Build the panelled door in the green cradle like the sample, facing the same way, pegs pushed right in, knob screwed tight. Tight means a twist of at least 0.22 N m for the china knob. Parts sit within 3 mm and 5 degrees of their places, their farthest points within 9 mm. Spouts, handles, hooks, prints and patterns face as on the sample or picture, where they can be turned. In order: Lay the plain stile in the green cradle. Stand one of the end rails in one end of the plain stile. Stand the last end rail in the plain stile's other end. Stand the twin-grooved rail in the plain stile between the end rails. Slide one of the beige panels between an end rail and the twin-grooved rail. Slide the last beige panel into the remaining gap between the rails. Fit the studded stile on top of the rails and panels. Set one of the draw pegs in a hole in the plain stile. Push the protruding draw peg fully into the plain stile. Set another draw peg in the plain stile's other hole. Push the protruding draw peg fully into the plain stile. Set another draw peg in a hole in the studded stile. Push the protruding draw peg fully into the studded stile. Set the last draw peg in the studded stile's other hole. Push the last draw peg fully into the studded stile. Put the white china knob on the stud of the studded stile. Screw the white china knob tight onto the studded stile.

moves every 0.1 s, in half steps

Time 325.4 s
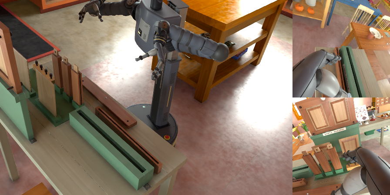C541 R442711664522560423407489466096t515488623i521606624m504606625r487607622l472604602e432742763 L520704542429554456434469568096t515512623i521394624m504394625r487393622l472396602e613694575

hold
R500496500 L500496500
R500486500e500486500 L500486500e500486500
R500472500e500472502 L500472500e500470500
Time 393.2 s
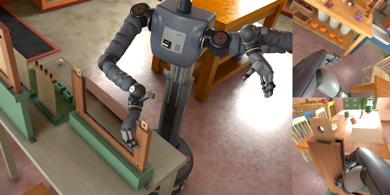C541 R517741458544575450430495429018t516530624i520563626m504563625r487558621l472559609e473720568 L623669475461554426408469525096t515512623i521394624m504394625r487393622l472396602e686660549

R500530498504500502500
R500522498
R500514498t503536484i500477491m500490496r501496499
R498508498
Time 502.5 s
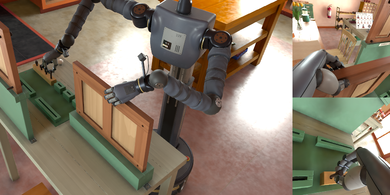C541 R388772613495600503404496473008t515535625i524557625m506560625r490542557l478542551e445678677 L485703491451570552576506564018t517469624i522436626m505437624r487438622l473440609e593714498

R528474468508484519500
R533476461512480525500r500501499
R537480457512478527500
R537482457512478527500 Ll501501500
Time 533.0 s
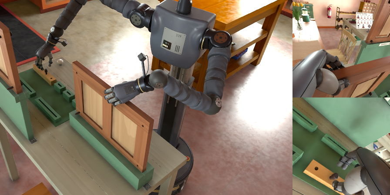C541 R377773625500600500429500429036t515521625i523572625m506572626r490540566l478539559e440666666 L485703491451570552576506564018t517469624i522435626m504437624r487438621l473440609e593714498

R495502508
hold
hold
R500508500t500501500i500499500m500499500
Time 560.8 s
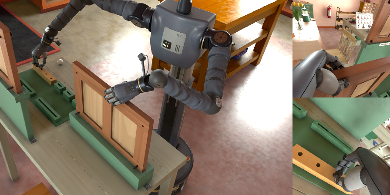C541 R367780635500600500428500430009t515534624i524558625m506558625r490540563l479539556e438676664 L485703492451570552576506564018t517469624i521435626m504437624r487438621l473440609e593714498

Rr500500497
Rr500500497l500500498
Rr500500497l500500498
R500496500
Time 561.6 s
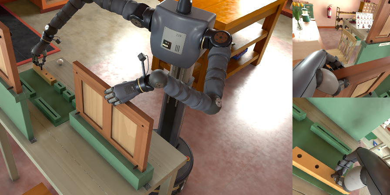C541 R367777635500600500428500430009t516534624i524558625m506558625r491541557l479540552e437673663 L485703492451570552576506564018t517469624i521435626m504437624r487438621l473440609e593714498

R511468485502498502500r499501499l500501499
R524468470502496504500
R539468453504494506500
R551470438506492506500t500511497r500502499
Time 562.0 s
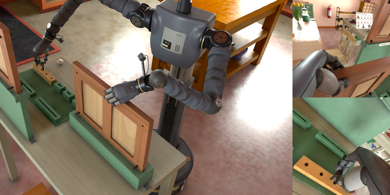C541 R373769628497600503431499428009t517535624i524558625m506558625r490542556l478541551e439663662 L485703492451570552576506564018t517469624i521435626m504437624r487438621l473440609e593714498

R561470429507490508500
R566474423507490508500
R570476422507490508500
R572478422507488510500
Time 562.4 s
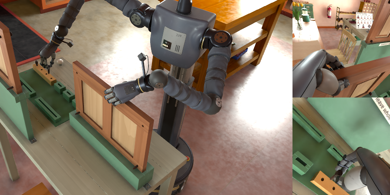C541 R385764614491599507435500424009t517534624i524558625m506558625r490543555l478541551e442656664 L485703492451570552576506564018t517469624i521435626m504437624r487438621l473440609e593714498

R572478422507486510500
R572482422507486510500
R574484424507488510500
R576486424505486510500e491514493
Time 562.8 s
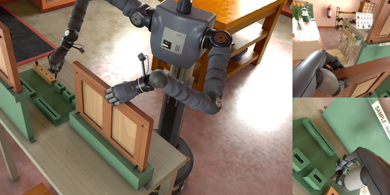C541 R403759595482598511444499417009t517534624i524558625m506558625r490543555l478541551e442656665 L485703492451570552576506564018t517469624i521435626m504437624r487438621l473440609e593714498

R577488426505486510500
R577490426505486510500
R579490428503484510500
R573492434503484512500
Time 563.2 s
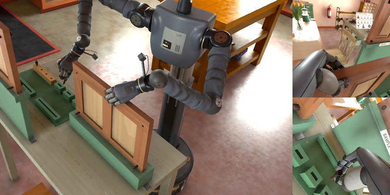C541 R417757582474596512453498412009t517534624i524558625m506558625r490543555l478541551e439665664 L485703491451570552576506564018t517469624i521435626m504437624r487438621l473440609e593714498

R562494445503488512500
R553494456503490510500e518684525
R556494452503488510500t499511496
R571492436503482512500
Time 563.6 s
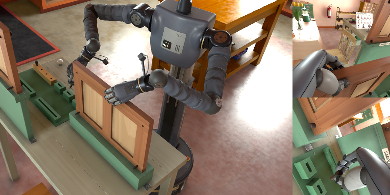C541 R431755569464593510463496407009t516535624i524558625m506558625r490543555l478541551e442700667 L485703492451570552576506564018t517469624i521435626m504437624r487438621l473440609e593714498

R583494429503480514500
R585492429501480516500
R585492431501480518500
R583490433501480518500t499507498i499496499m500496498
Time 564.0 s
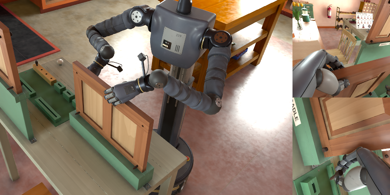C541 R449753554452588506477494403009t516535624i524557625m506559625r490543555l478541551e446725651 L485703492451570552576506564018t517469624i521435626m504437624r487438621l473440609e593714498

R583490433501480518500
R583490433502478520500m500495498
R583490435500478520500
R583488435500478522500
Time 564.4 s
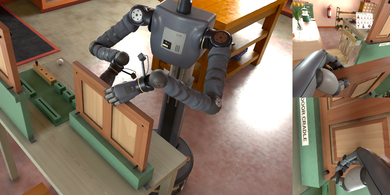C541 R464751542441581499492493401009t515534624i524557625m506559625r490543555l478541551e453738630 L485703492451570552576506564018t517469624i521435626m504437624r487438621l473440609e593714498

R583486435500476522500
R583484435500476522500
R581482438500476524500
R581480438498476526500e534502415
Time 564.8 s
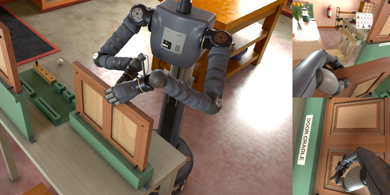C541 R481747528429569488510493401009t515534624i524557625m506559625r490543555l478541551e462743611 L485703492451570552576506564018t517469624i521435626m504437624r487438621l473440609e593714498

R579478438498474526500
R577476436498474524500
R576474438498474526500t501508498
R574472440498474526500
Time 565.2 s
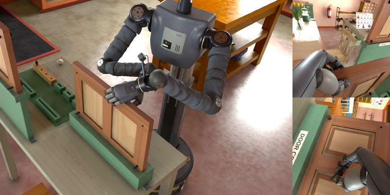C541 R500740512419552471532496405009t515534624i524557625m506559625r490543555l478541551e469742594 L485703492451570552576506564018t517469624i521435626m504437624r487438621l473440609e593714498

R572468440498476526500t501509498e524466424
R570464441498476526500t501510497m499494498e522458422
R568462439498476528500t501511496i499495498m499493497e527460432
R566462441498474528500e531464439
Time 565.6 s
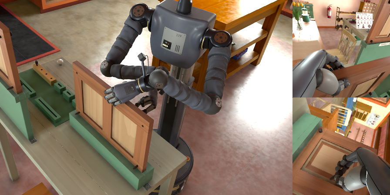C541 R513733500417536458546502411008t516535624i524557625m506559625r490543555l478541551e475735579 L485703491451570552576506564018t517469624i521435626m504437624r487438621l473440609e593714498

R564456441498476528500e530460444
R562454443498476528500e530458446
R560450441498476528500e528454448
R558448441498476528500e520434444
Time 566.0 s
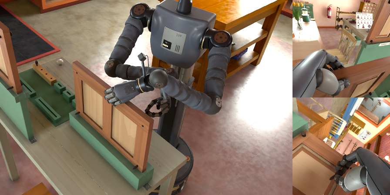C541 R528721486420516442560514421008t516535623i524557625m505559625r490543555l478541551e482726567 L485703492451570552576506564018t517469624i521435626m504437624r487438621l473440609e593714498

R546454450498480522500e510430451
R524474472499488512500
hold
hold
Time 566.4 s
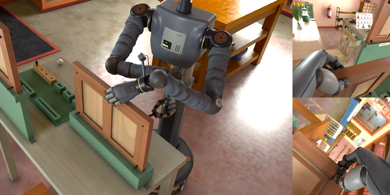C541 R533716480424509436564519426008t516535623i524557625m505559625r490543555l478541551e483716560 L485703492451570552576506564018t517469624i521435626m504437624r487438621l473440609e593714498

hold
hold
hold
Le511486491
Le527464480
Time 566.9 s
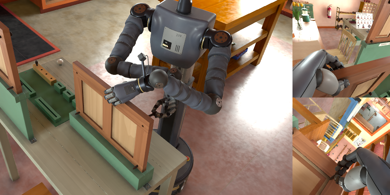C541 R533716480424509436565519426008t516535623i524557625m505559625r490543555l478541551e483717561 L485703491451570552576506564018t517469624i521435626m504437624r487438621l473440609e594713497

Le534450475
Le532442475
Le530440478
Le529440482
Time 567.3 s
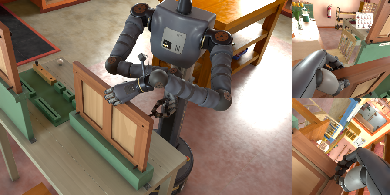C541 R533716480424509436565519426008t516535623i524557625m505559625r490543555l478541551e483717561 L485703492451570552576506564018t517469624i521435626m504437624r487438621l473440609e601702492

R498498500 Le523436484
Le519434487
Le517438491
Le510438493
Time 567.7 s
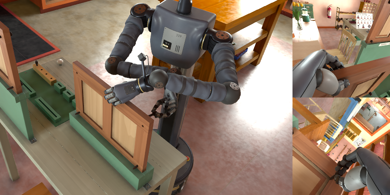C541 R533716480424509436565519426008t516535623i524557625m505559625r490543555l478541551e483717561 L485703491451570552576506564018t517469624i521435626m504437624r487438621l473440609e605689489

Le508438495
hold
hold
hold
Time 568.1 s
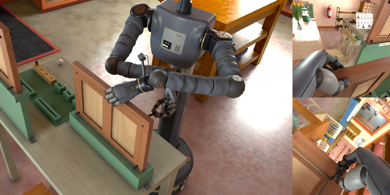C541 R533716480424509436565519426008t516535623i524557625m505559625r490543555l478541551e483717560 L485703491451570552576506564018t517469624i521435626m504437624r487438621l473440609e607681489

R502498496500500502500e500488496
R503494490500498504500t500510497i498494498e499474490
R507488485500496504500e499468486
R509486481500494506500e499468486
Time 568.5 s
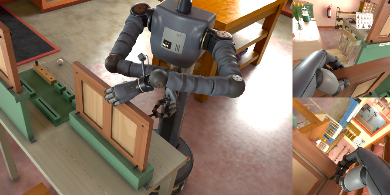C541 R534715478424507435565520427008t516535624i524557625m505559625r490543555l478541551e483712559 L485703491451570552576506564018t517469624i521435626m504437624r487438621l473440609e607681489

R508482477501494508500e503472486
R508482475501494508500
R508486477501494508500
R507486481498494506500
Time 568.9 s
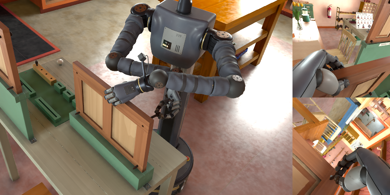C541 R536711474427503432567524430008t516535624i523557625m505559625r490543555l478541551e484708556 L485703491451570552576506564018t517469624i521435626m504437624r487438621l473440609e607681489

R505490488498496504500
R504494494500496504500
R502496496500498502500
hold
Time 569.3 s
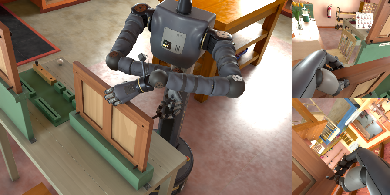C541 R537709472429501430568526431008t516535624i523557625m505559625r490543555l478541551e484706556 L485703491451570552576506564018t517469624i521435626m504437624r487438621l473440609e607681489

hold
hold
R496502498506496496500e490490501
R492500499509494491500e482482501 Lt501469487i500517494m500511495r500502500l502503499
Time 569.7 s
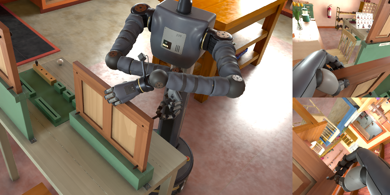C541 R536709471430504429570526433008t516535624i523557625m505559625r490543555l478541551e484705556 L485703491451570552576506564018t517469624i522435626m504437624r487438621l473440609e607681489

R492498499507494491500e480478502
R496500498505494492500e484480501
Li498516495m500510496r501503499l500501499
R498500500
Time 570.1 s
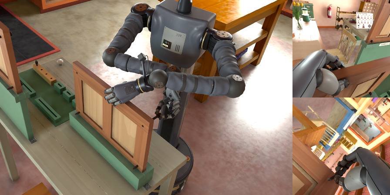C541 R536709471432510427573525436008t516535624i523557625m505559625r490543555l478541551e480702556 L485703491451570552576506564018t517469624i523435626m503437624r487438622l474440608e607681489

hold
hold
R496500496
R493502492
R489502489
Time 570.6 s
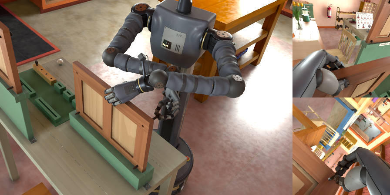C541 R535710470432510427573525436008t516535624i523557625m505559625r490543555l478541551e480702556 L485703491451570552576506564018t517469624i523435626m503437624r487438622l474440608e607681489

R487500489
R487500489
R487500489
R487500489
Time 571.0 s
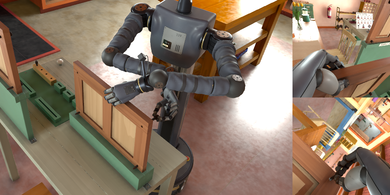C541 R533710468433510427573525436008t516535624i523557625m505559625r490543555l478541551e479702556 L485703491451570552576506564018t517469624i523435626m503436624r487437622l474439608e607681489

R487500489
R492500495
R498500502
R502500504
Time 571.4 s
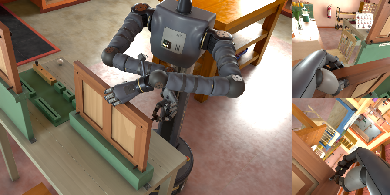C541 R533710468433510427573525436008t516535624i523557625m505558625r490543555l478541551e479702556 L484703491451570552576506564018t517469624i523435626m503436625r487437622l474438608e607681489

R504500506 Li498517494m501511495r500505499l500501500
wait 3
Rt499505499i499497499m500497499
Rt500501500i500501500m500499500
Rt500499500i500502500m500502500
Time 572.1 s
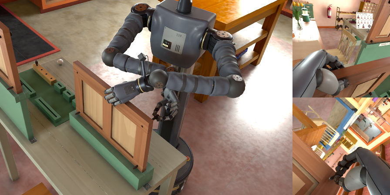C541 R534710469432510427573525436010t515533624i523557625m505559625r490543555l478541551e479702556 L485703491451570552576506564018t517469624i522435626m504436624r487438622l473439608e607681489

Rt500498500i500503500m500503500
Rt500496500i500503500m500504500
Rt500495500i500507500m500505500r500499502l500499501
Rt500497500r500498506l501498505
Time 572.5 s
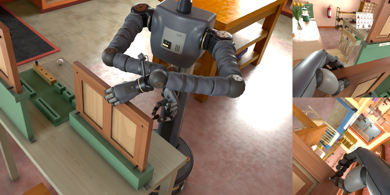C541 R533710469432510427573525436020t515529624i523563625m505564625r490542557l478541551e479702556 L485703491451570552576506564018t517469624i522435626m504436624r487438622l473439608e607681489

Rm501502500r500499504l500499504
Rm501501500r500497504l500499503
Rr500498504l500499504
R500500500
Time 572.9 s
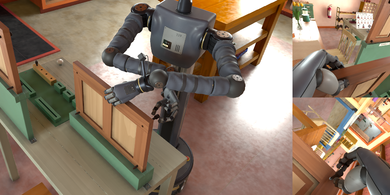C541 R533710469432510427573525436023t515528624i523566625m506566625r490539562l478539556e479702556 L485703491451570552576506564018t517469624i522435626m504436624r487438622l473439608e607681489

Rl501500504
R506500506498502504500r500500502l501500502
R515500511495506508500 Li499517494r501505498l499501500
R519500513493506509500r500501501
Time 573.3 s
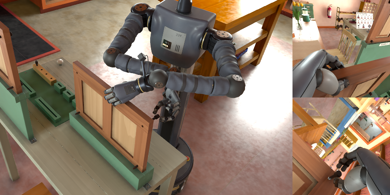C541 R535709470431506428571526434023t515528624i523566625m506566625r490539565l479539560e481702556 L485703491451570552576506564018t517469624i522435626m504436624r487438622l473439608e607681489

R519500513492506507500r500501501
R513500509494504506500
Ll501502500
hold
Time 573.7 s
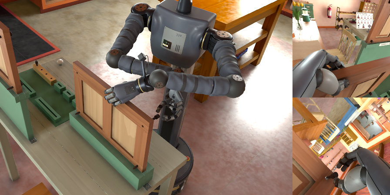C541 R538709472429500430568526431023t515528624i523566625m506566625r490540566l479539560e484703554 L485703491451570552576506564018t517469624i522435626m504437624r487438622l473439608e607681489

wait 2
R498500500t500504500i500496500m500496500
Rm500495500
Rt500504500i500496500m500495500
Rt500504500i500495500m500495500
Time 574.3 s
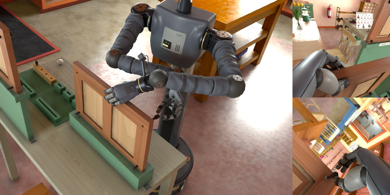C541 R538709472429500430568526431016t515531624i523562625m506562625r490540566l479539560e484703555 L485703491451570552576506564018t517469624i522435626m504437624r487438622l473440609e607681489

Rm500495500
Rt500504500i500495500m500495500
Rt499504500i500495500m500495500
Rt499504500i500495500m500495500
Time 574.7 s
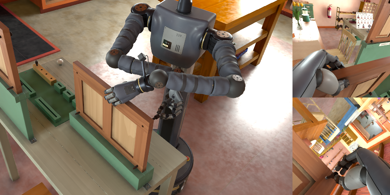C541 R538709472429501430568526431004t515536624i524556625m506555625r490540566l479539560e484703555 L485703491451570552576506564018t517469624i522435626m504437624r487438622l473440609e607681489

Rt500504500i500495500m500495500
Rt500504500i500496500m500497500
Rt500504500
Rt500503499i500498499m500498499
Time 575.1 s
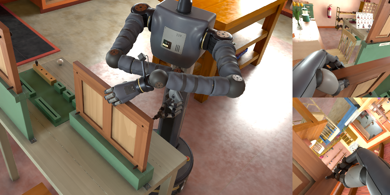C541 R538709472429501430568526431000t515541625i524551626m506551626r490540566l479539560e484703555 L485703491451570552576506564018t517469624i522435626m504437624r487438622l473440609e607681489

Rt501507497i499495498m500496498r500500498l500501498
Rt501506498i499496499r500500497l501500497
Rt500504499i499498500m500498499r500500497l501500497
Rr500500497l500500497
R496502498m499498499
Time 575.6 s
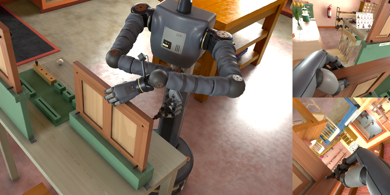C541 R538709472429501430568526431000t515541624i523550626m507550625r490540562l479539556e484703555 L485703491451570552576506564018t517469624i522435626m504437624r487438622l473440609e607681489

R492502497498502500500i500498499r500501498l500501499
R487502493 L500504502
R487502491 L502504506
R487500489 L505504508
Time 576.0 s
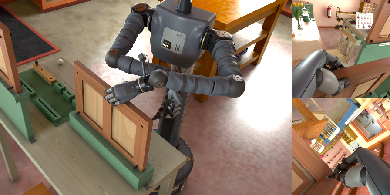C541 R536710471428500430567526431000t515541624i524550625m506549624r490541561l479540555e484703555 L485703491451570552576506564018t517469624i522435626m504436624r487438622l473439609e607681489

R487500489t501507498i499496499m500496499 L507504508
hold
R485500491l500500499 Lt501471488l501504499
hold
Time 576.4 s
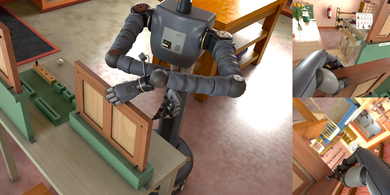C541 R536710470429500430568526431000t515540624i524549625m506547624r490541561l479540555e483703555 L485703492451570551576507564018t516468624i522434626m504435625r487436622l473438609e608681489

hold
hold
hold
R487500489 L505504508
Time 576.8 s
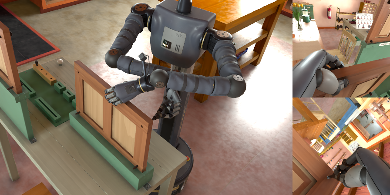C541 R536710470429500430568526431000t515540625i524549625m506547624r490541560l479540554e483703555 L485703492451570551576507564018t516468624i522434626m504435625r487436622l473438609e608681489

R483500483 L507504510
R476500478 L509504511
R472502474 L509504511t503469486i498522492m501511497r501506498l500502500
R466502469t501509497r499501499e484490503
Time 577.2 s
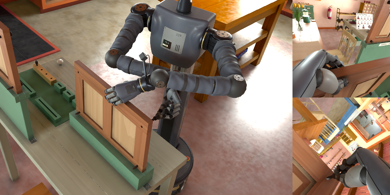C541 R536710469429500430568525431000t515540624i524548625m506547623r490541560l479540554e483703555 L486703492450570551576507564018t516466623i522432626m503433625r487434623l473436609e608681489

R461502465t501510496i499497498m500498499r499501498l500501499e484490503
R457502465t501511496i499496498m500497499r500501498l500501498e484490503
R460502469t501512496r500501497
R462500473
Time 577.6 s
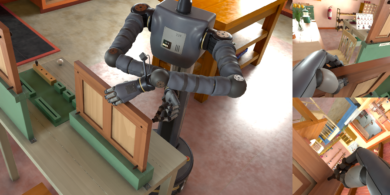C541 R534710466429500429568525432000t515541624i524549625m506547623r490542558l478541553e483702555 L486703492450571550576508565018t517464623i522430626m504431626r487433623l473434610e608681489

Rl500501499
hold
hold
R462500477 L509504513
R458500475
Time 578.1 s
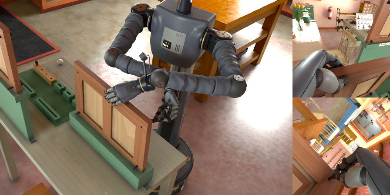C541 R533710466429500429568525432000t515542624i524549625m506547623r490543557l478542552e482701555 L486703492450571550576508565018t517464623i522430626m504431626r487432623l473434610e608681489

R454500473 L511504515t502473487r501508497l500504499
R454500473
R458500477
R464500479 Lr501507498l500504499
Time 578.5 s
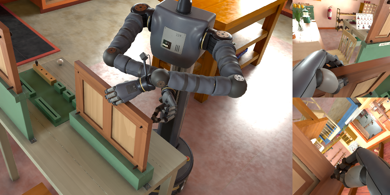C541 R530710464429500429568525431000t515541624i524549625m506547623r490543557l478542552e481701555 L486703492450571550576507565018t517464623i522430626m504431626r487432622l473433610e609681489

hold
hold
hold
R468500478
R464500475 Lr500507498l500503500
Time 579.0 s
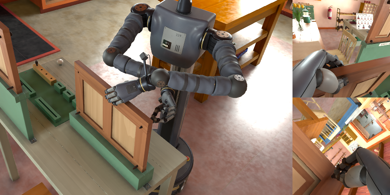C541 R530710464429500429568525431000t515541624i524549625m506547623r490543557l478542552e481701555 L486703492450571550576507565018t517464623i522430626m504431626r488432622l473433609e609681489

R462500473 L505504512
R460500471
R460500469
R462500471
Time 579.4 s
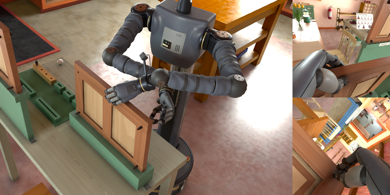C541 R527710462429500429568525431000t515541624i524549625m506547623r490543557l478542552e480701556 L486703492450571550576507565018t517463623i522430626m504431626r487432622l473433610e609681489

R466500475
L507506512
hold
hold
R475500484 L505504510
